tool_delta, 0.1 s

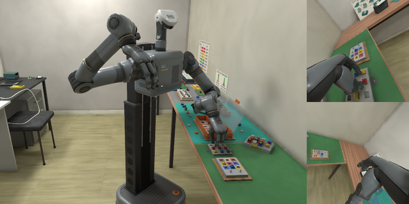R -34 210 807, 0 100 0, 74 0 -67, 96, tips 17 -13 122, 29 106 123, 6 107 125, -18 107 121. L 339 596 1045, 0 100 0, -39 0 92, 9, tips 17 -29 123, 25 -64 125, 6 -44 74, -13 -40 67. Base. Camera 644, 1 34 94, 100 -2 0

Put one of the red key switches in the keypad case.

R500500500 L499503512500500501499t500500500i500499501m500500500r500500500 B500500500
